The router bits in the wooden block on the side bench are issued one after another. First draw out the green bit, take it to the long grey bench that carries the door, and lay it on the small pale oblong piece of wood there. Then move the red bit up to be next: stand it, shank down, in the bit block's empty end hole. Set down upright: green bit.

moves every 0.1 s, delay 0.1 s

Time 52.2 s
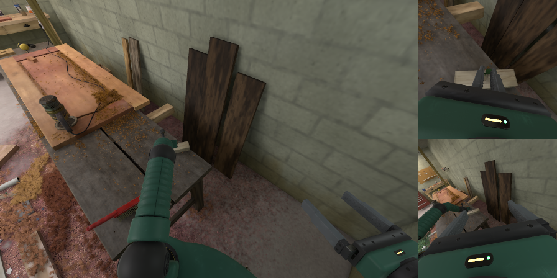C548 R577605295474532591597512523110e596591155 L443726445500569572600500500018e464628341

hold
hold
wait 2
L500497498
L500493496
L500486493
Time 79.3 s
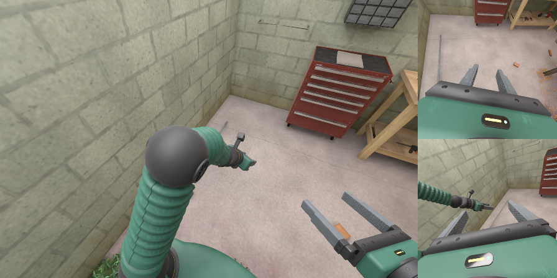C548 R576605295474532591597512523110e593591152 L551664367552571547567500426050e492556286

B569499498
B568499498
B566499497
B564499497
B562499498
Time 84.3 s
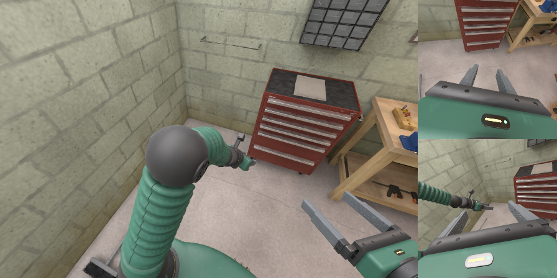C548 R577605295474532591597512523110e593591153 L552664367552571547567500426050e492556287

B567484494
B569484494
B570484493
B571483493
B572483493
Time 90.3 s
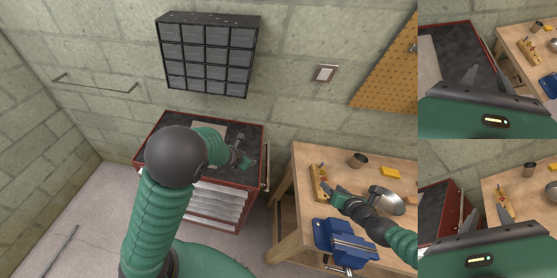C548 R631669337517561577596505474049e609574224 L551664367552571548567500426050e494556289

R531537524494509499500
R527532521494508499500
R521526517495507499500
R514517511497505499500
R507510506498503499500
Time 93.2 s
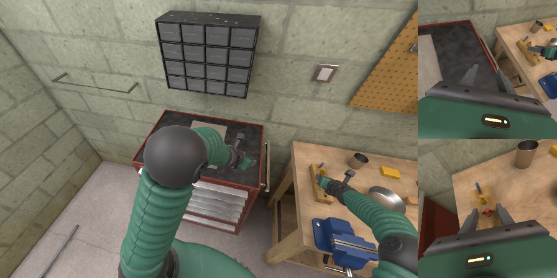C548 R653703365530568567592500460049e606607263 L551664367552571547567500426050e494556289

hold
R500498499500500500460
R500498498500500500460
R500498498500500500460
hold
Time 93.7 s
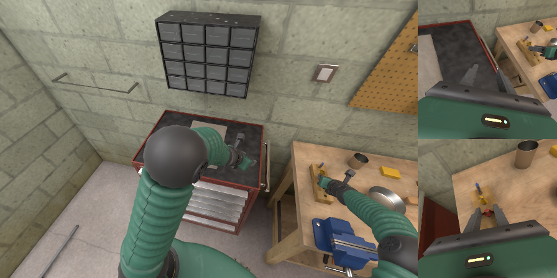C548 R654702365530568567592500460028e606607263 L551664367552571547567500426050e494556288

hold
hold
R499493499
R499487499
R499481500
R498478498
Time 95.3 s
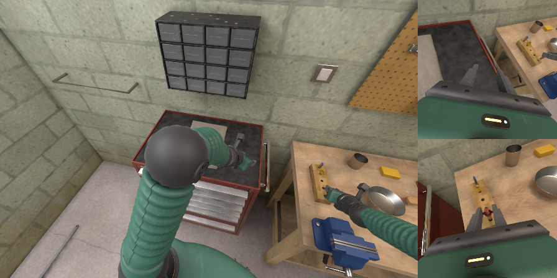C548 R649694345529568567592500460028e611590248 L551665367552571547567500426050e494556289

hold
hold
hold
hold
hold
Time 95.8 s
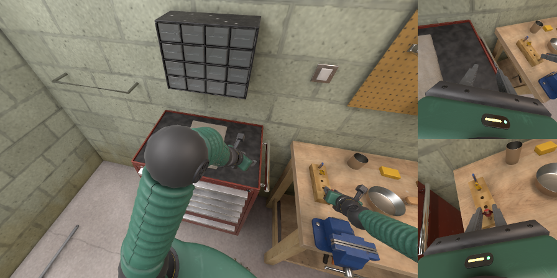C548 R649695344529568567592500460028e611591247 L551665367552571547567500426050e494556289

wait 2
R499498500
R499499500
R499501500
R499503500
R499503500
R499502500
R499502499
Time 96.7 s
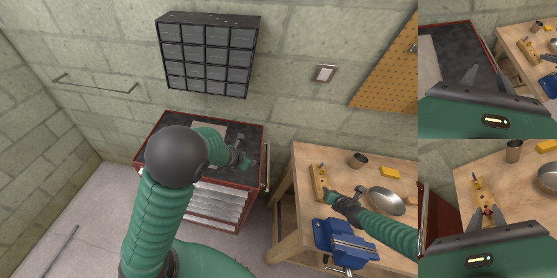C548 R649697344529568567592500460028e612593248 L551665367552571547567500426050e494556289

R499503499
R499503499
R499503499
R499503499
R499503499
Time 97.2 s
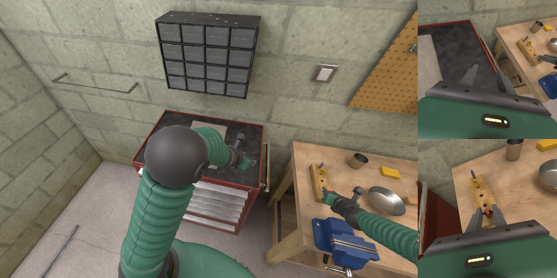C548 R649700344529568567592500460028e613595248 L551665367552571547567500426050e494556289

R499503500
R499503500
R499503499
R499501499
R499500499
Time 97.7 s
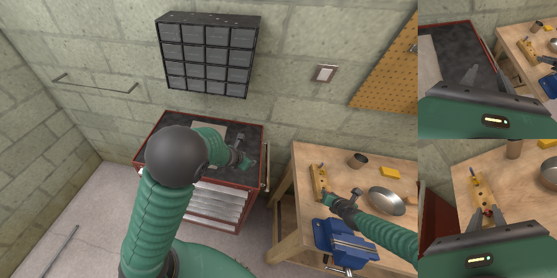C548 R649702344529568567592500460028e613597248 L551665367552571547567500426050e494556289

hold
hold
R499499499500500500522
hold
hold
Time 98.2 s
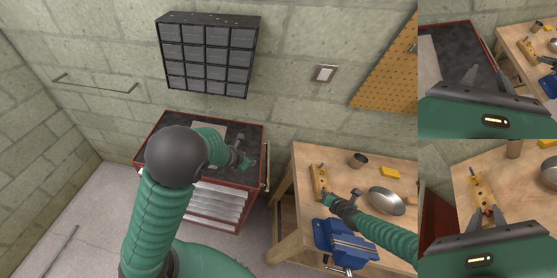C548 R649703344529568567592500460036e614598248 L551665367552571547567500426050e494556289

hold
hold
hold
hold
hold
R498496499
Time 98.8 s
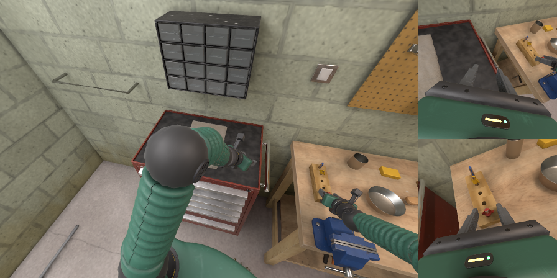C548 R649703344529568567592500460050e614598248 L551665367552571547567500426050e494556289

R497492497
R496484492
R494475488
R492466484
R490460480
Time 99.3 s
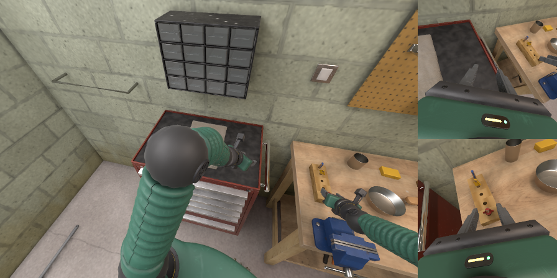C548 R647697342530568567592500460050e612592245 L551665367552571547567500426050e494556289

R489458479
R490459480
R492464484
R494472487
R495481492
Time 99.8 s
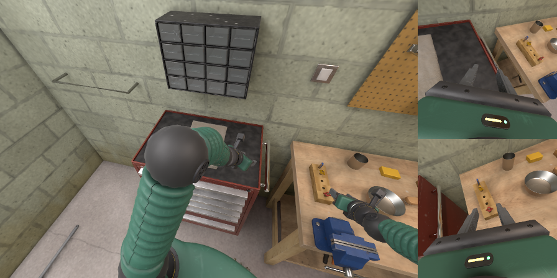C548 R643676332530568567592500460050e606575235 L551665367552571547567500426050e494556289

R496489495
R498494497
hold
hold
R499498500
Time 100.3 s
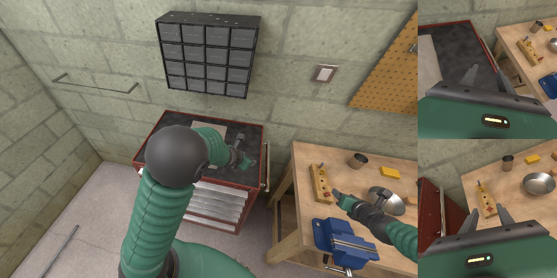C548 R642673329529568567592500460050e603570231 L551665367552571547567500426050e494556289

hold
hold
hold
hold
hold
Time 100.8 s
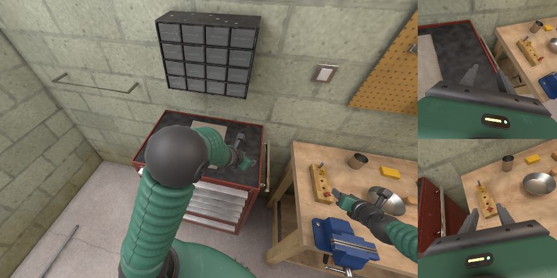C548 R642673330529568567592500460050e603570232 L551665367552571547567500426050e494556289

done
